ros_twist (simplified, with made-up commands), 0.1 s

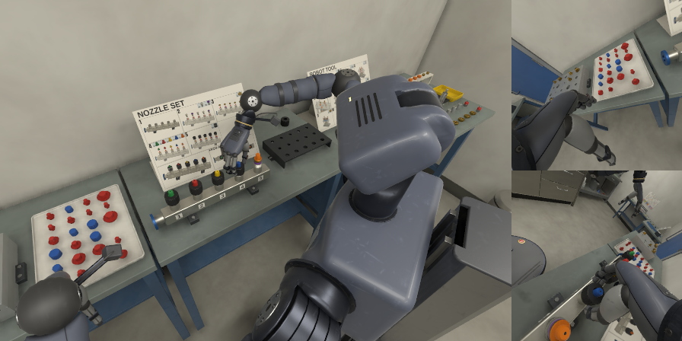R 476 -167 124, 0 -1 -100, -1 100 -1, 48, tips 15 15 125, 23 79 126, 6 78 126, -10 40 66, -22 39 60. L 470 389 168, 0 0 -100, -100 0 0, 96, tips 15 12 123, 21 -106 124, 4 -106 125, -13 -107 122, -28 -104 102. Base. Camera 56 360 761, 39 -60 -70, -83 -56 1

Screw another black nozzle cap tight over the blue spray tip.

right_twist: {linear: {x: -0.004, y: -0.001, z: 0.008}, angular: {x: 0.06, y: 0.06, z: 2.03}}
right_gripper: {position: 0.048}
right_thumb: {thumb_x: 0.000, thumb_y: 0.000, thumb_z: 0.000}
right_index: {index_x: 0.000, index_y: 0.000, index_z: 0.000}
right_middle: {middle_x: 0.000, middle_y: 0.000, middle_z: 0.000}
right_ring: {ring_x: 0.000, ring_y: 0.000, ring_z: 0.000}
right_little: {little_x: 0.000, little_y: 0.000, little_z: 0.000}
left_twist: {linear: {x: 0.000, y: 0.000, z: 0.000}, angular: {x: 0.00, y: 0.00, z: 0.00}}
left_gripper: {position: 0.096}
left_thumb: {thumb_x: 0.000, thumb_y: 0.000, thumb_z: 0.000}
left_index: {index_x: 0.000, index_y: 0.000, index_z: 0.000}
left_middle: {middle_x: 0.000, middle_y: 0.000, middle_z: 0.000}
left_ring: {ring_x: 0.000, ring_y: 0.000, ring_z: 0.000}
left_little: {little_x: 0.000, little_y: 0.000, little_z: 0.000}
cmd_vel: {linear: {x: 0.000, y: 0.000}, angular: {z: 0.00}}
